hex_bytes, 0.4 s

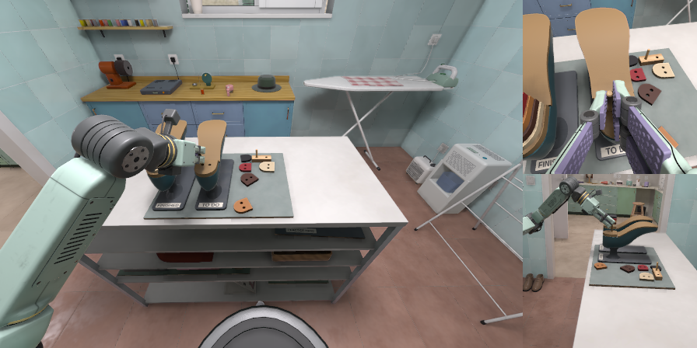R -174 293 415, 12 61 79, 99 1 -16, 6. Camera 1343, 0 66 75, 100 0 0

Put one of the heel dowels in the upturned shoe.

7858008698047D37F8FF9
